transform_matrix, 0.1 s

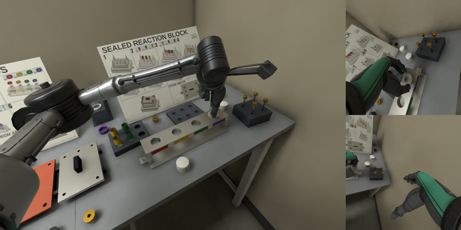R 530 -169 306, 0 1 -100, 100 9 0, 96, tips 15 -12 123, 21 106 124, 4 106 125, -13 107 122, -28 104 102. L 576 90 89, -1 1 -100, -99 -14 0, 37, tips 15 -21 124, 24 -73 125, 6 -73 125, -10 -41 64, -21 -39 59. Base. Head 24 27. Camera 187 37 390, 68 36 -64, 40 -91 -10
right matrix: -0.086 0.996 0.004 0.530 0.996 0.085 0.006 -0.169 0.005 0.004 -1.000 0.306; gripper: 0.096; thumb: 0.015 -0.012 0.123; index: 0.021 0.106 0.124; middle: 0.004 0.106 0.125; ring: -0.013 0.107 0.122; little: -0.028 0.104 0.102
left matrix: 0.142 -0.990 -0.006 0.576 -0.990 -0.142 0.006 0.090 -0.007 0.005 -1.000 0.089; gripper: 0.037; thumb: 0.015 -0.021 0.124; index: 0.024 -0.073 0.125; middle: 0.006 -0.073 0.125; ring: -0.010 -0.041 0.064; little: -0.021 -0.039 0.059
base: 0.000 0.000 0.000
head: 0.420 0.479

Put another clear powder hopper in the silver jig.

right matrix: -0.085 0.996 0.004 0.530 0.996 0.085 0.006 -0.169 0.005 0.005 -1.000 0.306
left matrix: 0.142 -0.990 -0.005 0.576 -0.990 -0.142 0.006 0.090 -0.006 0.004 -1.000 0.107; ring: -0.010 -0.041 0.066; little: -0.021 -0.039 0.060
